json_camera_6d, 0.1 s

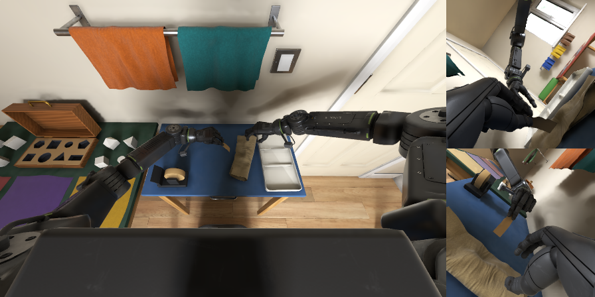R 135 -39 670, -26 44 86, -93 -36 -9, 36, tips 13 16 104, 20 61 105, 5 67 106, -8 34 55, -18 33 50. L -7 -26 656, 76 26 60, -65 26 71, 0, tips 14 -32 106, 21 -40 105, 6 -38 106, -8 -36 47, -18 -35 43. Base. Head 0 58. Camera 1437, 0 -53 -85
{"right": {"position": [0.135, -0.039, 0.670], "rotation": [-0.266, 0.821, -0.506, -0.929, -0.359, -0.094], "gripper": 0.036, "thumb": [0.013, 0.016, 0.104], "index": [0.020, 0.061, 0.105], "middle": [0.005, 0.067, 0.106], "ring": [-0.008, 0.034, 0.055], "little": [-0.018, 0.033, 0.050]}, "left": {"position": [-0.007, -0.026, 0.656], "rotation": [-0.034, 0.931, -0.365, -0.653, 0.255, 0.713], "gripper": 0.000, "thumb": [0.014, -0.032, 0.106], "index": [0.021, -0.040, 0.105], "middle": [0.006, -0.038, 0.106], "ring": [-0.008, -0.036, 0.047], "little": [-0.018, -0.035, 0.043]}, "base": [0.000, 0.000, 0.000], "head": [0.002, 1.013]}

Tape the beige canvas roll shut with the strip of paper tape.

{"right": {"position": [0.142, -0.026, 0.662], "rotation": [-0.266, 0.821, -0.505, -0.913, -0.383, -0.141], "gripper": 0.029, "thumb": [0.013, 0.019, 0.104], "index": [0.020, 0.056, 0.105], "middle": [0.005, 0.061, 0.106], "ring": [-0.008, 0.034, 0.055], "little": [-0.018, 0.033, 0.050]}, "left": {"position": [0.002, -0.022, 0.650], "rotation": [-0.034, 0.931, -0.365, -0.652, 0.256, 0.713], "gripper": 0.000, "thumb": [0.013, -0.047, 0.101], "index": [0.018, -0.034, 0.102], "middle": [0.005, -0.033, 0.102], "ring": [-0.009, -0.036, 0.047], "little": [-0.018, -0.035, 0.043]}, "base": [0.000, 0.000, 0.000], "head": [0.003, 1.012]}
